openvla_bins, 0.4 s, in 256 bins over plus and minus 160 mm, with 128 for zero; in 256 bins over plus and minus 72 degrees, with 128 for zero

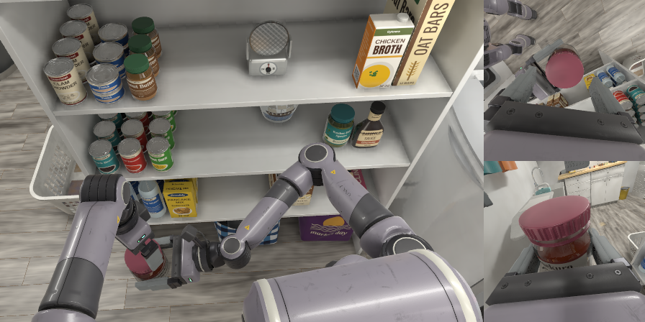R -218 235 831, -98 18 11, -7 -78 62, 82. L -211 175 751, 2 59 80, -78 -49 38, 94. Camera 1895, -1 -60 -80

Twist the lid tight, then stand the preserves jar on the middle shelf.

128 128 128 128 128 128 194 128 129 130 127 111 104 255
